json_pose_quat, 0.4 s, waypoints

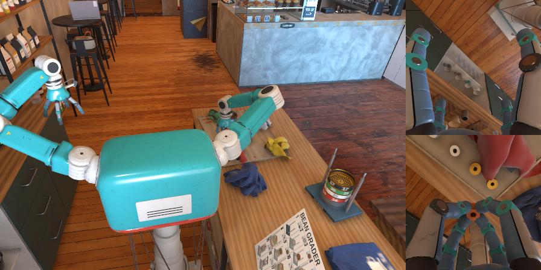R 439 -384 166, 1 0 -100, -100 1 -1, 10, tips 0 -12 121, 12 0 121, 0 11 120, -12 0 120. L 333 374 462, 0 0 -100, 0 -100 0, 126, tips 0 73 123, 73 0 123, 0 -73 123, -73 0 123. Base. Camera -751 13 1073, 79 -18 -59, -21 -98 2
{"right": {"position": [0.439, -0.384, 0.166], "rotation": [0.001, -0.702, 0.712, -0.003], "gripper": 0.010, "thumb": [0.000, -0.012, 0.121], "index": [0.012, 0.000, 0.121], "middle": [0.000, 0.011, 0.120], "ring": [-0.012, 0.000, 0.120]}, "left": {"position": [0.333, 0.374, 0.462], "rotation": [0.001, 1.000, 0.001, 0.000], "gripper": 0.126, "thumb": [0.000, 0.073, 0.123], "index": [0.073, 0.000, 0.123], "middle": [0.000, -0.073, 0.123], "ring": [-0.073, 0.000, 0.123]}, "base": [0.000, 0.000, 0.000]}

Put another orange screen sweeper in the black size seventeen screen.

{"right": {"position": [0.342, -0.491, 0.209], "rotation": [-0.002, -0.613, 0.790, -0.001], "gripper": 0.000, "thumb": [0.000, 0.013, 0.102], "index": [-0.025, 0.000, 0.085], "middle": [0.000, -0.024, 0.089], "ring": [0.024, 0.000, 0.088]}, "left": {"rotation": [0.001, 1.000, 0.001, 0.001]}}
